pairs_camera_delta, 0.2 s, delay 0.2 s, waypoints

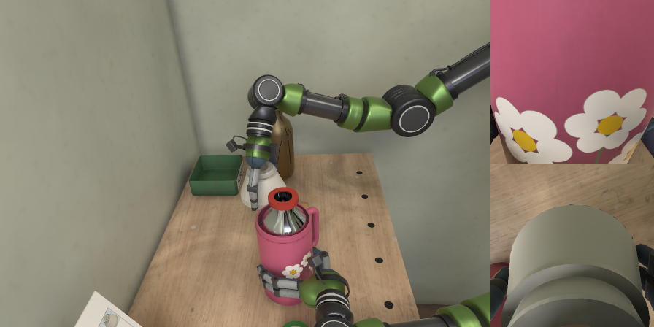R 45 63 902, 11 83 54, 37 -54 76, 108, tips 0 -62 146, 12 63 147, -12 64 147. L 92 210 780, -49 -26 83, 85 -37 38, 104, tips 0 59 145, 12 -62 146, -12 -62 146. Camera 686, -11 -83 -54

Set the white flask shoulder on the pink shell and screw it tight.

R: position x=-14 y=-44 z=-47 rotation rx=-0.3 ry=-1.7 rz=-1.3 grip=-15 thumb thumb_x=+0 thumb_y=+44 thumb_z=-2 index index_x=+0 index_y=-39 index_z=+0 middle middle_x=+0 middle_y=-39 middle_z=+0 | L: position x=-1 y=+1 z=+0 rotation rx=+0.1 ry=+0.0 rz=-0.5 grip=-14 thumb thumb_x=+0 thumb_y=-44 thumb_z=-4 index index_x=+0 index_y=+38 index_z=-1 middle middle_x=+0 middle_y=+40 middle_z=+0
